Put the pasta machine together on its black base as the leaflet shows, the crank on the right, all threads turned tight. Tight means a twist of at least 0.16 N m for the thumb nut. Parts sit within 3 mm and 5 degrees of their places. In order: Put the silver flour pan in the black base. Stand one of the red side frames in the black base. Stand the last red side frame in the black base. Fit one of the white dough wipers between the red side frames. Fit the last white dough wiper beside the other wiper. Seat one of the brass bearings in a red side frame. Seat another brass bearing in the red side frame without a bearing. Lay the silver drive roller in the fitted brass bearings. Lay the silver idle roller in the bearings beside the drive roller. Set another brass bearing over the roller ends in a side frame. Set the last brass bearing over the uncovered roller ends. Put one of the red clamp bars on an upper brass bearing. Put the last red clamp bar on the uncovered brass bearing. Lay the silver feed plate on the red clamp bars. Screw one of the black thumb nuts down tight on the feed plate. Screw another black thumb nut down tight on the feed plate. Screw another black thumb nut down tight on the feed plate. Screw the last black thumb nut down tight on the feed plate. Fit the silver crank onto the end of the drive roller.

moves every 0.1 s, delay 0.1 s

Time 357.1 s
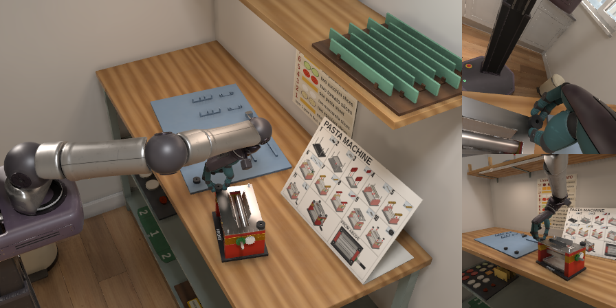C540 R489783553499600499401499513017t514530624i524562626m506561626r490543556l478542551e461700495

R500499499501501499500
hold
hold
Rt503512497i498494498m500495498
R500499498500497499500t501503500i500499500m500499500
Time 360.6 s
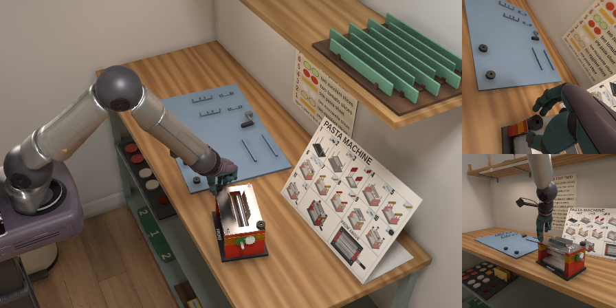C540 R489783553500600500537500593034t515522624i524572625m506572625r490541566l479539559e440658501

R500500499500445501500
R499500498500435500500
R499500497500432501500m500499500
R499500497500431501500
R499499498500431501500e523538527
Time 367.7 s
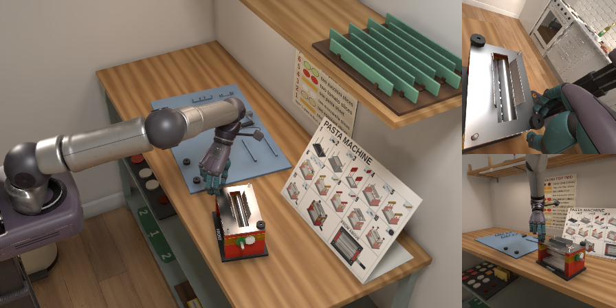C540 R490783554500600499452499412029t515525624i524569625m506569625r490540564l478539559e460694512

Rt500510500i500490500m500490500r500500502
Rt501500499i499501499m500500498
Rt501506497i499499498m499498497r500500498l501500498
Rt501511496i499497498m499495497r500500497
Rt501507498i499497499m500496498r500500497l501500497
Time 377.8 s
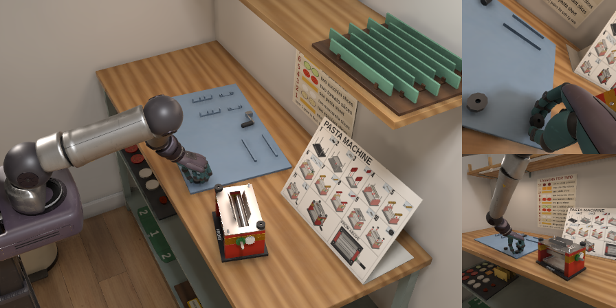C540 R470808590500600500599500517018t515531624i524563625m506565625r490540562l479539556e457693523

R499478499r500500497l500500498
R499479499
Rr500501497l500500498
R499493499
hold
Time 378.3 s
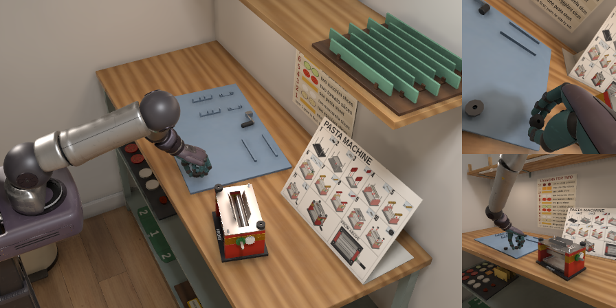C540 R469802590500600500599500516018t515531624i523563625m506564625r491541558l479540553e456688521

Rr499501498l500501498
hold
R500498498500499500500
R502490494500494500500t500511497r500502499l500501499
R504479487500487500500
R509464474501476500500
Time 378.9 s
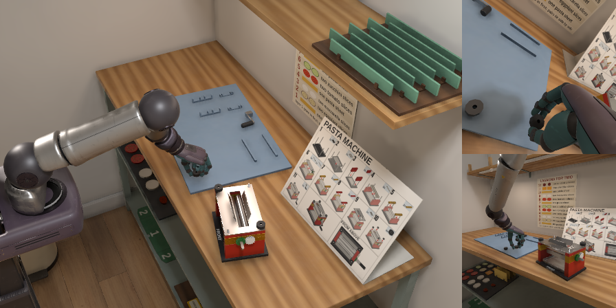C540 R470800589500600500598500522018t515531624i523562625m506564625r490543556l478542551e456685518

R512454462501465500500e480448435
R515451451500455500500t501512496e469441427
R516454445500449500500t501515496i499494498m499492497e458439439
R517462444500447500500t501516495i499493497m499491496
R517469446501447500500
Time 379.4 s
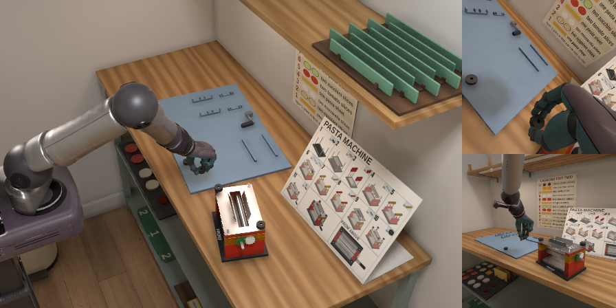C540 R476782571500600499568501573017t515531624i523562625m506564625r490543556l478542551e443662495

R518474447501447500500i499493498e472470497
R519480442501442500500e490491491
R520486434499437501500
R521493427499433501500
R522497425498432501500
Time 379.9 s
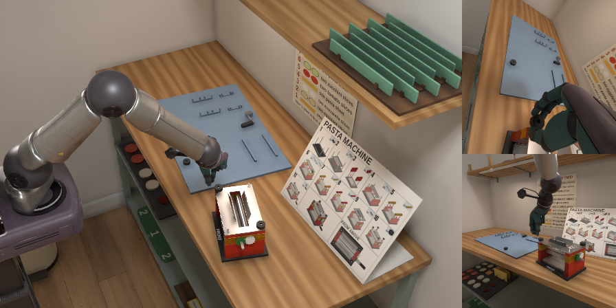C540 R484774551501600501501499600017t515531624i523562625m506564625r490543556l478542551e437656492

R523500426499431501500
R523502427499432500500
R522503432499435501500
R519505439499441500500
R514510453498454501500
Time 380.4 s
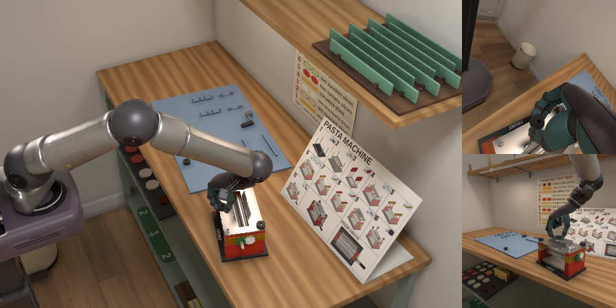C540 R494774519501600501414500551017t515531624i523562625m506564625r490543556l478542551e450673487

R510514468499468500500
R505512483499483500500
R502507493499492500500
Rt500510497i500496499m500494498
hold
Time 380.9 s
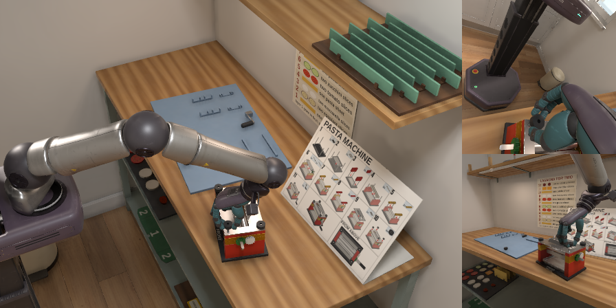C540 R497778511500600500403500525017t515531624i524562625m506564625r490543556l478542551e453679488

hold
Rt500511497
hold
R499500501
hold
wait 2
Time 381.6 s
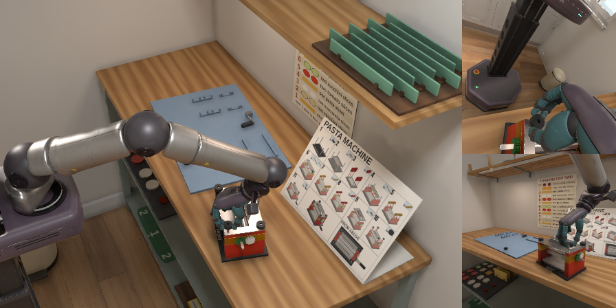C540 R497778511500600499403500525017t515531624i524562625m506564625r490543556l478542551e453680489

R499501500501500500500
R498504501
R498506501
R498507501
R499508500
R499508500
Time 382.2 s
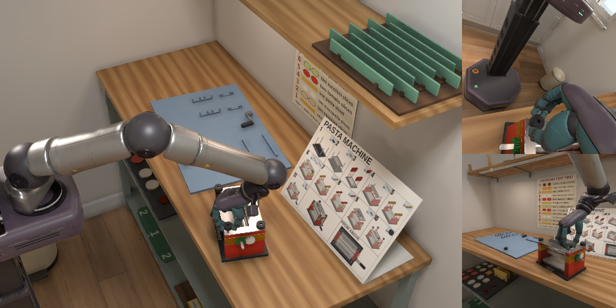C540 R497780511500600500403500525017t515531624i524562625m506564625r490543556l478542551e454681489

R499507500
hold
Ri499495498m500493497
Rt501513496i498494498
Rt501515496m500492497
Rt501516495i499493498
R499500501500503500500
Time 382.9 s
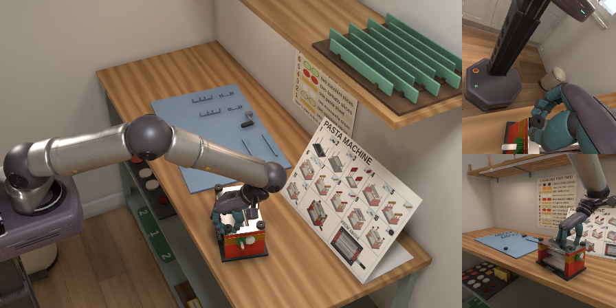C540 R497782511500600500403500525017t515531624i524562625m506564625r490543556l478542551e454682489

R499500501500508500500
R499500500501522500500
R498501500501541500500
R498500500501557500500e483482472
R498500501501566500500
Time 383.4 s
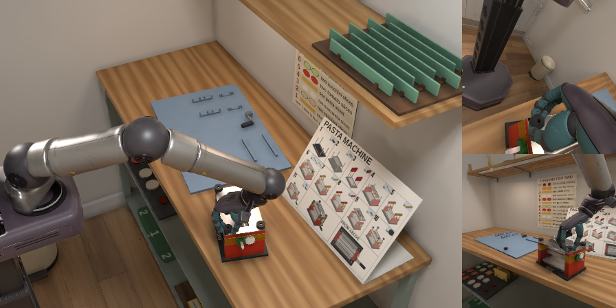C540 R497782511500600501419500558017t515531624i524562625m506564625r490543556l478542551e452680483

R498500501501569500500
R498500502501570500500
R498500502501571500500
R499500502501571500500
R499500502501571500500
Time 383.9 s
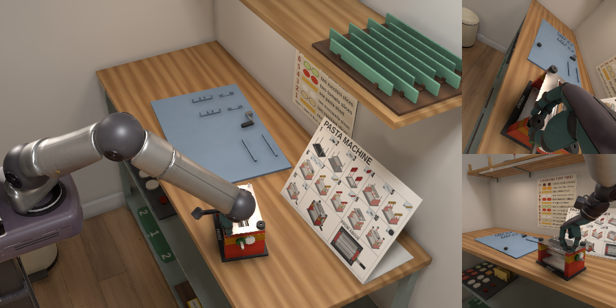C540 R496782511501600501503499600017t515530624i524561625m506563625r490543556l478542551e440667472

R499500502501570500500
R500500502501569500500
R499501501500566500500
R498501501500564500500i499496499e484519455
R498500501500564501500e494530458
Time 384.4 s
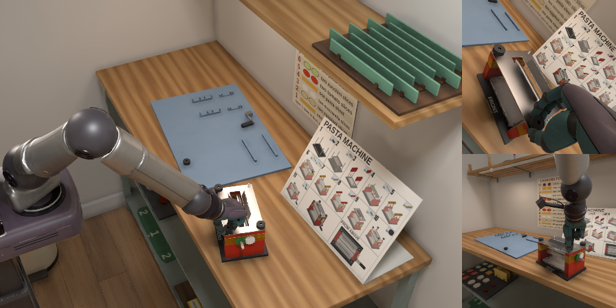C540 R496783512501600501578498562017t514529624i524560624m506562625r490543556l478542551e431661466

R499499501500565500500
R500500501501567500500
R500500501500569499500e533521519
R500500501500570499500
R500500501500570500500t504517495m500492497
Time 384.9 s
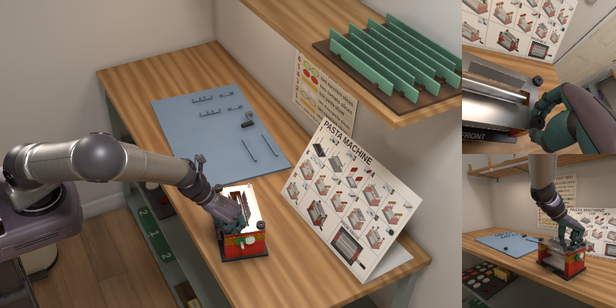C540 R497783512501600501593499464017t513530624i524561625m506564625r490543556l478542551e437672461

R500500500500570500500e537521540
R499500500500570500500
R499500500500570500500
R499500500500570501500e526530528
R499500500500570501500
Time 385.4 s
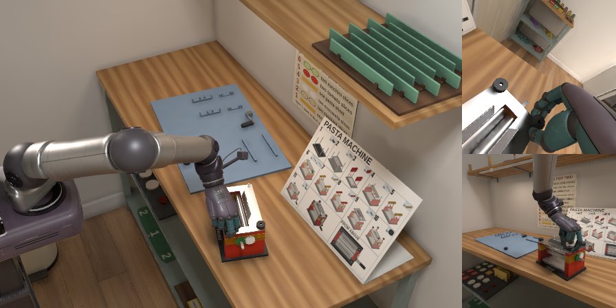C540 R497783512502600500521500402017t514531624i524561625m506564625r490543556l478542551e450681476

R499500500501570501500
R499500500501570500500
R499500500501570500500
R499500500501570500500i498493498
R499500500501569501500e504528489
